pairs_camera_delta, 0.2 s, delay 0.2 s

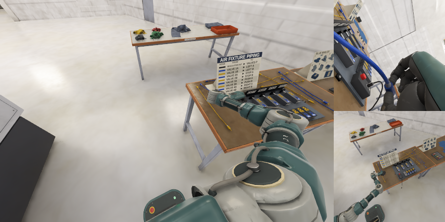R 481 -45 721, 70 59 40, 69 -70 -18, 2, tips 16 34 107, 19 59 108, 6 43 66, -10 40 60, -20 37 57. Base. Head -23 50. Camera 1560, 0 -63 -77

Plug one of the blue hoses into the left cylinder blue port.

position x=+18 y=-58 z=-16 rotation rx=+11.9 ry=+8.3 rz=-7.2 grip=-2 thumb thumb_x=+5 thumb_y=+25 thumb_z=-17 index index_x=+5 index_y=-23 index_z=-17 middle middle_x=+0 middle_y=+0 middle_z=+0 ring ring_x=+0 ring_y=+0 ring_z=+0 little little_x=+1 little_y=+0 little_z=+0 | base forward=+0 left=+0 turn_left=+0.0 | head pan=+0.1 tilt=-0.1
